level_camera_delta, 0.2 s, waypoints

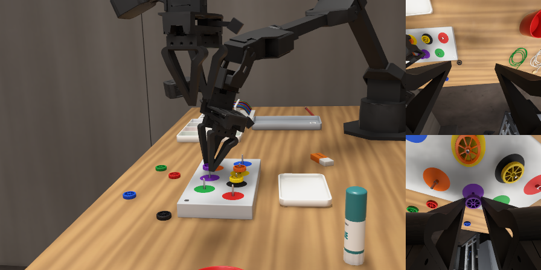R 0 251 788, -29 95 -8, 29 1 -96, 23. L -11 95 607, -3 100 -4, -29 -5 -96, 66. Camera 1105, -1 24 97, 100 4 0

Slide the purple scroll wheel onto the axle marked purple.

R500502500500500500490 L500500500500500500500
